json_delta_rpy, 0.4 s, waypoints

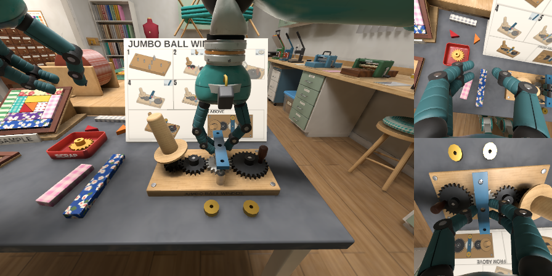R 449 -26 80, 1 0 -100, 0 100 0, 17, tips 0 -17 146, 12 16 147, -12 17 146. L 462 244 202, 58 1 -81, 10 -99 7, 31, tips 0 25 146, 12 -24 147, -12 -23 146. Base. Head 0 32. Camera 198 0 251, 85 0 -53, 0 -100 0

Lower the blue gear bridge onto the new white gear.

{"right": {"position": {"x": 0.4, "y": -0.5, "z": -3.3}, "rotation": {"roll": 0.1, "pitch": -0.2, "yaw": 0.0}, "grip": 0.02, "thumb": {"thumb_x": 0.0, "thumb_y": 13.5, "thumb_z": -5.0}, "index": {"index_x": 0.0, "index_y": -12.6, "index_z": -4.9}, "middle": {"middle_x": 0.0, "middle_y": -7.6, "middle_z": -2.5}}, "left": {"position": {"x": -0.1, "y": 0.1, "z": -0.1}, "thumb": {"thumb_x": 0.0, "thumb_y": 0.1, "thumb_z": 0.0}, "index": {"index_x": 0.0, "index_y": 0.7, "index_z": -0.1}, "middle": {"middle_x": 0.0, "middle_y": 0.2, "middle_z": -0.1}}, "base": {"forward": 0.0, "left": -0.1, "turn_left": 0.0}, "head": {"pan": 0.6, "tilt": -0.5}}
